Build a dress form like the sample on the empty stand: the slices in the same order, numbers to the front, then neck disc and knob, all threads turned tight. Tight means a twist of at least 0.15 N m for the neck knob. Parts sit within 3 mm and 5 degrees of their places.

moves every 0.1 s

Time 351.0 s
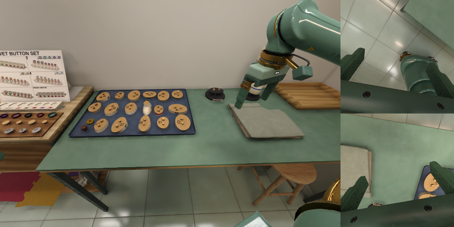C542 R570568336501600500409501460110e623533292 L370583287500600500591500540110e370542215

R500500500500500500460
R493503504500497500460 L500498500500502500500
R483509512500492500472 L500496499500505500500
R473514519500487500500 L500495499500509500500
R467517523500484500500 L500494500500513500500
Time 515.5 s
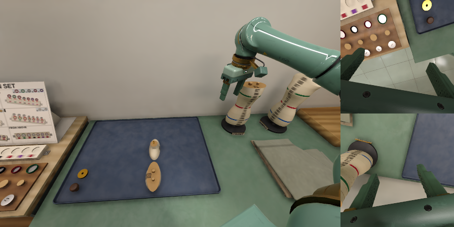C542 R560578357501600501414501450068e611538308 L368570292500600500588500453110e371533222

R452534468499481501500
R452534468499481501500
R452534467499481501500
R452533467499481501500
R452533467500481501500
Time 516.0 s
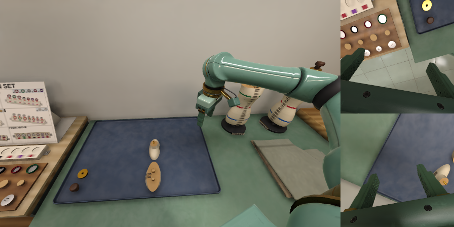C542 R534596341500600500436500423068e603544314 L368570292500600500588500453110e371533222

R452534467500481500500
R451534467499481500500
R451533467499482501500
R452533467500482501500
R453534467500481501500
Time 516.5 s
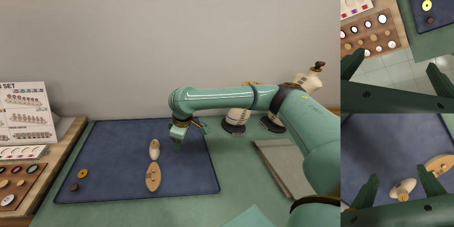C542 R509614324501600500465500406068e583555324 L368570292500600500588500453110e371533222

R452534467500481501500
R452533467500481501500
R452533467500481501500
R459532472500482501500
R471530480500484502500
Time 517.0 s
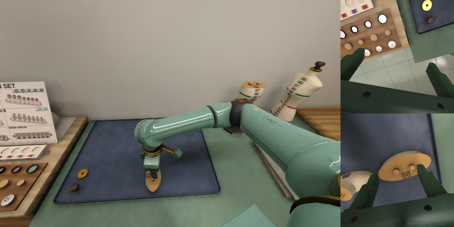C542 R486631309501600500499500400068e557569325 L368570292500600500588500453110e371533222

R485523488500489502500
R494511495500495501500
hold
hold
hold
R501507500501499500500
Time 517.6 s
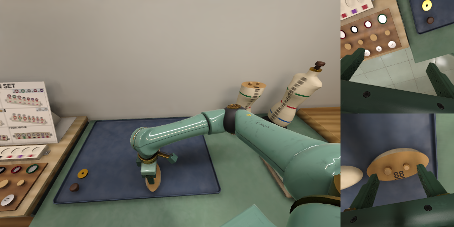C542 R483636307500600500506500400068e553573323 L368570292500600500588500453110e371533222

R501514501
R501513500500499501500
R500509500
hold
hold
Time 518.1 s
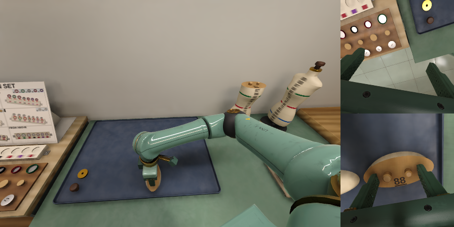C542 R483641307500600500507500400068e553577321 L368570292500600500588500453110e371533222

hold
hold
R501500500500500500460
R501500500500500500460
R500500499500500500460
R500499499500500500490
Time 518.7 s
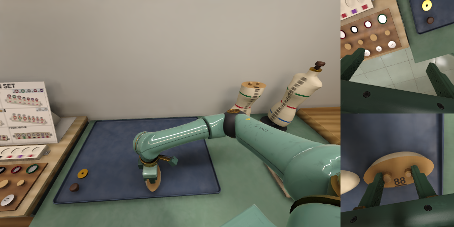C542 R483641307499600500507500400049e553577321 L368570292500600500588500453110e371533222

R500497500500500500490
R500488500500500500490
R502477500
R507466503
R515461509500499499500
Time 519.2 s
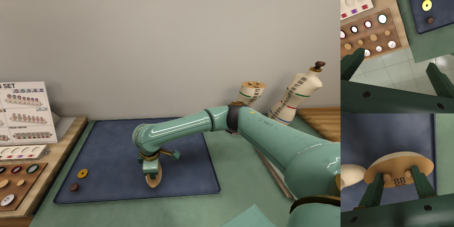C542 R485630308499600500507501400049e555571324 L368570292500600500588500453110e371533222

R529461519500492499500
R541463527500485500500
R547464530500481500500
R549464531500480499500
R549464531500481499500e548481490
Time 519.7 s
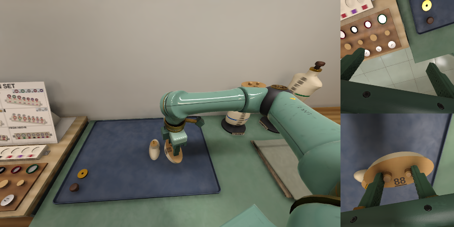C542 R507610323499600501536501407049e577557325 L368570292500600500588500453110e371533222

R548464531500481499500
R548465532500480499500
R548464532500480500500
R549464531500481500500
R549464531501481499500
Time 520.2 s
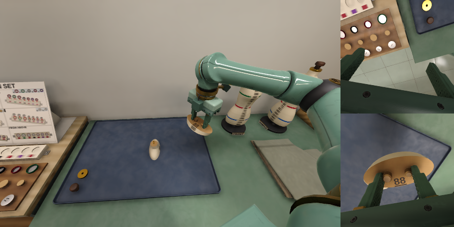C542 R530593338499600500563501423049e599548317 L368570292500600500588500453110e371533222

R549464532501481499500
R548464532500480500500
R548464532500480500500
R549464531501481499500
R549464531501481499500
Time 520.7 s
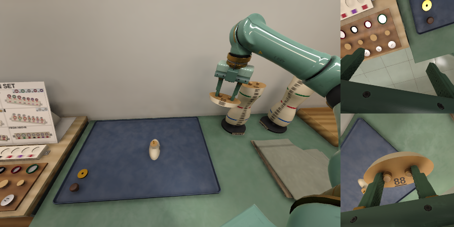C542 R558572356500600500588500453049e608542311 L368570292500600500588500453110e371533222

R549466532501480499500e502484498
R551476534501480500500e501482499
R555486536501481500500e498489501
R557494537501481499500e493494505
R556497537502481499500
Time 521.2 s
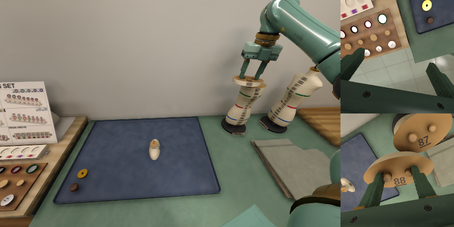C542 R586563375499600499599501487049e607535311 L368570292500600500588500453110e371533222

R547499531502483499500
R535501522501485499500
R519501511501491498500
R507500503
hold
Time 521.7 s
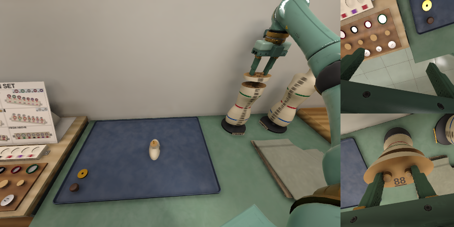C542 R598563383501600500600499504049e601535316 L368570292500600500588500453110e371533222

hold
hold
hold
R502508499500499500504
R503515499
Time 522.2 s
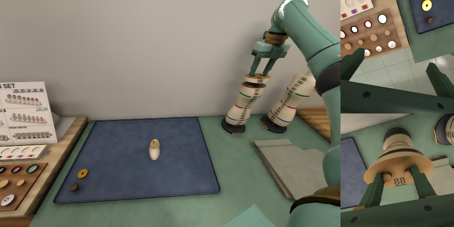C542 R599566383501600500600499505049e601536316 L368570292500600500588500453110e371533222

R502515499
R499511499
R498507499
R498504499
R499504499
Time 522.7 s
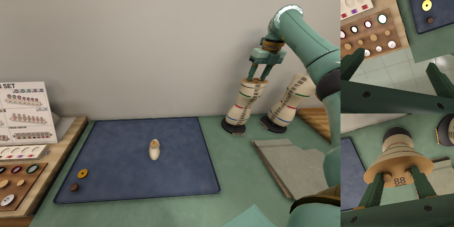C542 R598570383501600500600499505049e603539315 L368570292500600500588500453110e371533222

R500504500
R501502500
R500501500500500501500
hold
hold
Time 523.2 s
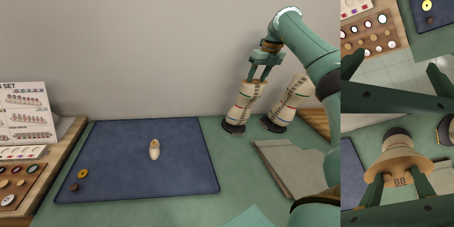C542 R599571383501600500600499505049e603539315 L368570292500600500588500453110e371533222

R500501500500500501519
hold
hold
R501500499500500500500
R501491499
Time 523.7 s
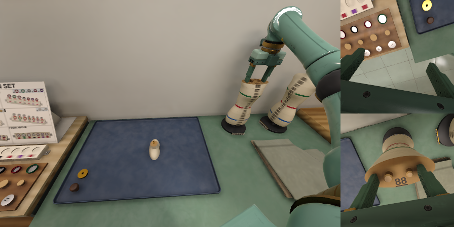C542 R599571383501600500600499505068e603539315 L368570292500600500588500453110e371533222

R501474500
R490469496500497500500
R472481490500491500500e503488497
R457496484500485500500
R447505480500482500500
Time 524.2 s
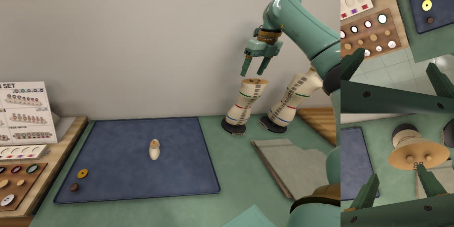C542 R586562378501600501598499520068e603534314 L368570292500600500588500453110e371533222

R441511478499480501500
R439516478499480501500
R442523479499480501500
R445529479499479501500
R446533480499479501500
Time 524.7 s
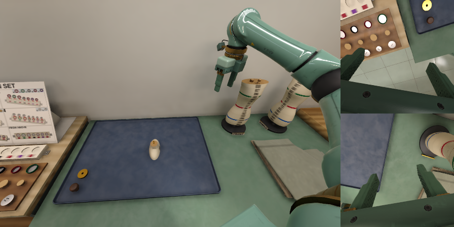C542 R555574367501600500584499555068e601540316 L368570292500600500588500453110e371533222

R446535480500480501500
R446535480500480501500
R446534480500479501500
R447534480500479501500
R447534481500480501500
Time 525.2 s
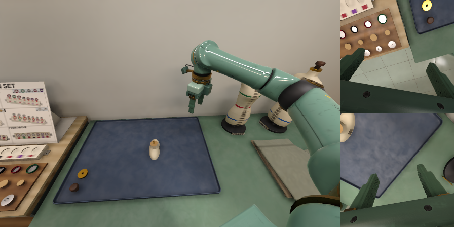C542 R529590358500600500560499580068e590551322 L368570292500600500588500453110e371533222

R447534481500480501500
R447534480500480501500
R447534480500480501500
R447534481500480501500
R447534481500480501500
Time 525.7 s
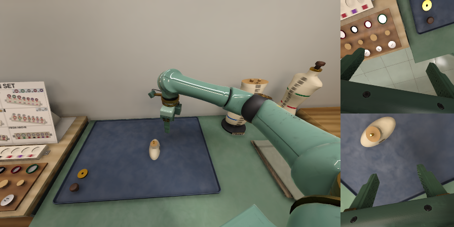C542 R498611347500600499523501597068e568565325 L368570292500600500588500453110e371533222

R447534481501480501500
R455532483501481501500
R469530488501483501500
R483523494501487501500
R494511498
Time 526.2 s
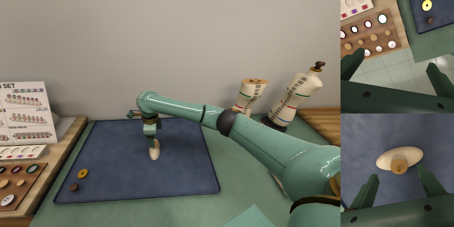C542 R480625340500600499494500600068e550576321 L368570292500600500588500453110e371533222

hold
hold
hold
hold
R503503502500499500500
R505509503
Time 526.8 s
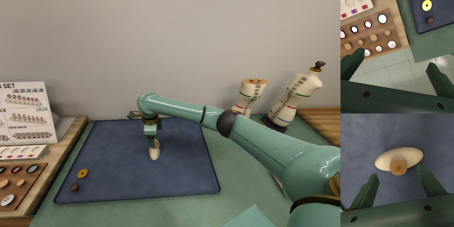C542 R481626341500600500493500600068e550577321 L368570292500600500588500453110e371533222

R503519502
R501526501
R500522500
R500513500
R500505499
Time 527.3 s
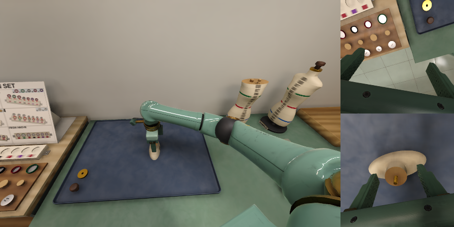C542 R482636342500600500493500600068e550582318 L368570292500600500588500453110e371533222

hold
hold
hold
R500499500500500500460
R500499500500500500460
R500499500500500500460
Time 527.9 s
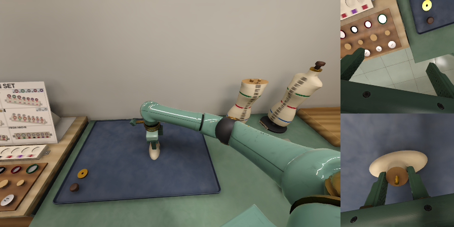C542 R482637342500600500493500600035e550582318 L368570292500600500588500453110e371533222

R501499499500500500490
R501493499500500500490
R500482500500500500490
R503471501
R509463503
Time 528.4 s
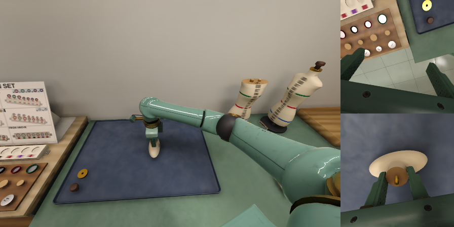C542 R482630342499600500493500600035e551579320 L368570292500600500588500453110e371533222

R521460507500504499500
R535460512499512499500
R545460515499518500500
R549460516499520500500
R549460516499520499500
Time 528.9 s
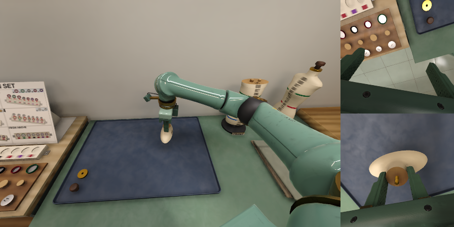C542 R500609348499600500515500599035e568565325 L368570292500600500588500453110e371533222

R548461516499520499500
R548461516500520499500
R548460517500520499500
R549460517499520499500
R548460516499520499500
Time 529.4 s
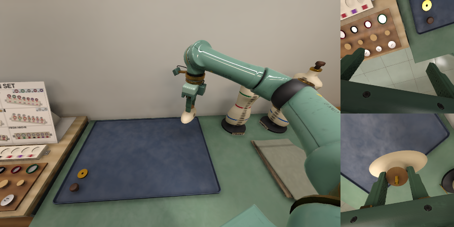C542 R526588357500600500550500587035e587550323 L368570292500600500588500453110e371533222

R548461516500521499500
R548461517500521500500
R549460517500520500500
R549460516500520499500
R548461516500520499500
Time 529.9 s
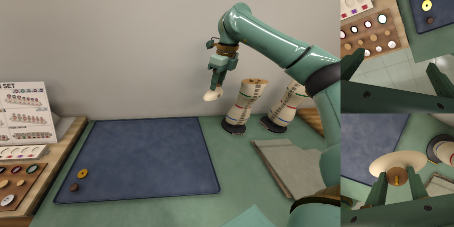C542 R548569365500600500576500565035e598537317 L368570292500600500588500453110e371533222

R548462517500520499500e509471490 Le500499500
R552470518500520499500e507470489
R557482519501520499500
R560493521501520500500
R561497522501520499500
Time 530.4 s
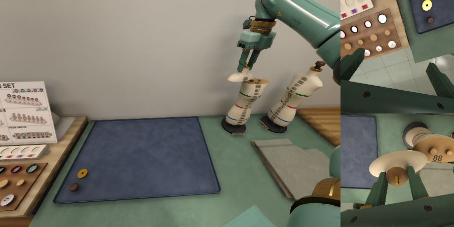C542 R576554375500600500594500533035e602526313 L368570292500600500588500453110e371533222

R555499519501519499500
R544499514501517499500
R528499509500513499500
R513500505
hold
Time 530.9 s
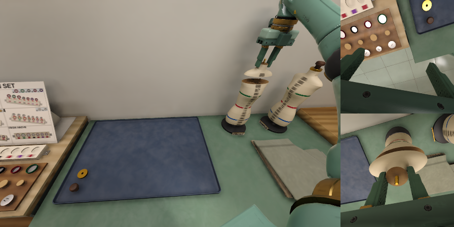C542 R599554383499600500600501504035e598525315 L368570292500600500588500453110e371533222

hold
R500499499
R500504499500500500504
R501511498
R502515498
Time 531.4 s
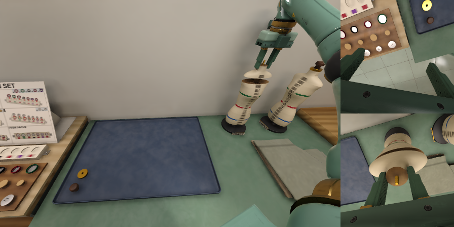C542 R599556383500600500600500505035e599527315 L368570292500600500588500453110e371533222

R501514499500501500500
R499509499
R498505499
R499503499
R500503499
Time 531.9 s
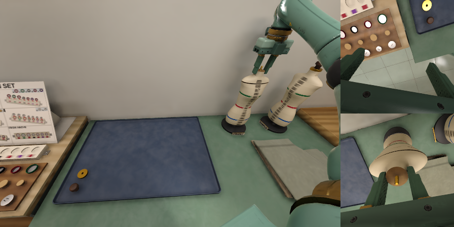C542 R599561382500600500600500504035e602530314 L368570292500600500588500453110e371533222

R500503500
hold
R500500499
hold
hold
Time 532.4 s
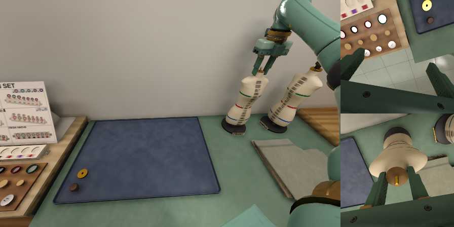C542 R599562382500600500600500504035e602530314 L368570292500600500588500453110e371533222

R501500500500500500525
hold
hold
R500499499
R500490499
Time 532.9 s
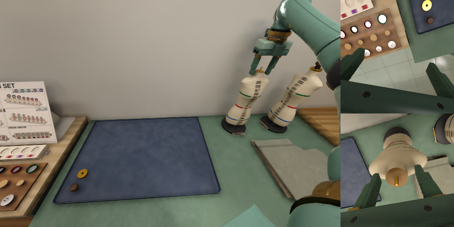C542 R599562382500600500600500504060e602530314 L368570292500600500588500453110e371533222

R500473499
R490467496
R475476490500501500500
R460488485500502500500
R449495481500503500500
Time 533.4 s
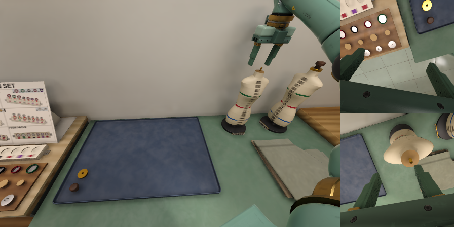C542 R589551379500600501600500502060e601525313 L368570292500600500588500453110e371533222

R442503479499504500500
R441511478499504500500e500497499
R444520479499503501500
R449530481499503501500
R451537482499504501500
